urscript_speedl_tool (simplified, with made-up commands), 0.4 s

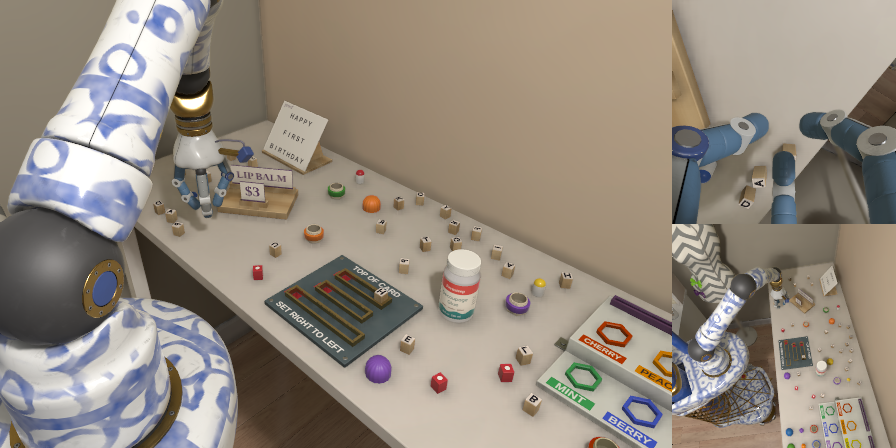R -238 552 874, 0 100 0, -73 0 -69, 27, tips 0 -22 147, 19 11 146, -18 10 146. Base. Camera 1361, 0 56 83, 100 0 0

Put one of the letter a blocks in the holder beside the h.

speedl(in_tool([-0.208, 0.055, 0.034, 0.00, -0.01, -0.23]), a=5)
rq_move(206)
set_thumb([0.000, 0.000, 0.000])
set_index([0.000, 0.000, 0.000])
set_middle([0.000, 0.000, 0.000])
set_base([0.000, 0.000, 0.000])
